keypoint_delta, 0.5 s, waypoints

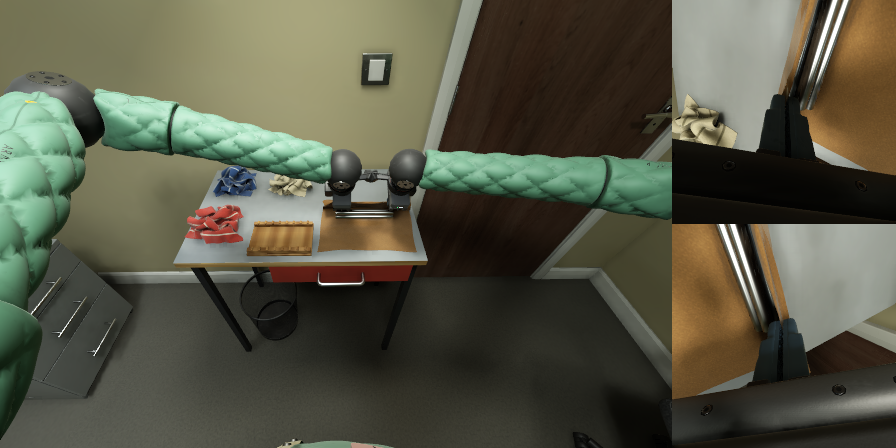R 164 554 621, 0 89 46, 0 -46 89, 2. L 14 553 620, 0 89 46, 0 46 -89, 2. Base. Head 0 46. Camera 1418, 0 72 69, 100 0 0

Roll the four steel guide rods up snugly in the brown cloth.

R501536453499474546499473534 L499535453500475546500474534 B500500500
